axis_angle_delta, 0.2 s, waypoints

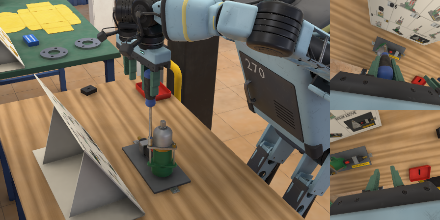R 435 -269 211, 0 0 -100, 0 -100 0, 31. L 490 0 301, 1 1 -100, 15 -99 -1, 29. Base. Camera 925 925 849, -39 -76 -51, -89 45 2

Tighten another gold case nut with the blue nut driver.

right position: 0.0 0.0 -0.1; rotation: -0.22 0.97 0.10 0.1
left position: 0.1 0.1 0.0; rotation: -0.02 -0.01 -1.00 28.0; gripper: 0.0
base: 0.0 0.0 0.0
